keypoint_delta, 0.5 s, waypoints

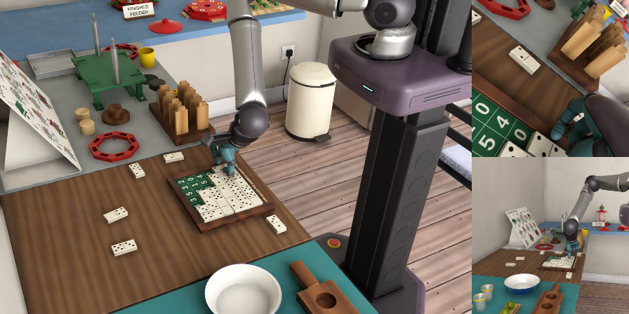R -12 851 1128, 0 100 0, -47 0 88, 16, tips 18 25 107, 17 67 108, 6 45 63, -10 42 56, -22 42 51. Base. Camera 869, 2 58 81, 100 -3 0

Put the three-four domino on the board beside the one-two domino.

R498483511508501500493501502t499499500i499502499m500499505r500499503l500499503 B500500500
